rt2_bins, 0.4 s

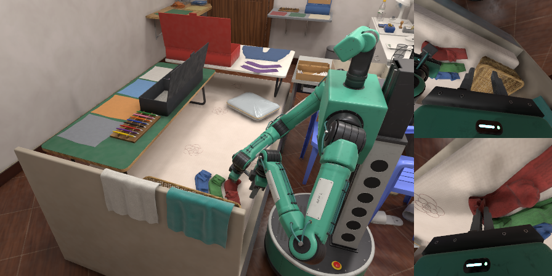R 501 47 40, 19 -30 -93, 28 93 -24, 5. L 374 261 192, 26 5 -97, -23 97 -1, 40. Base. Camera 264 1228 1150, 26 -78 -57, -95 -32 0

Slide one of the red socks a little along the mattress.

0 128 129 125 127 128 129 244 128 128 128 128 128 128 162 128 128 128
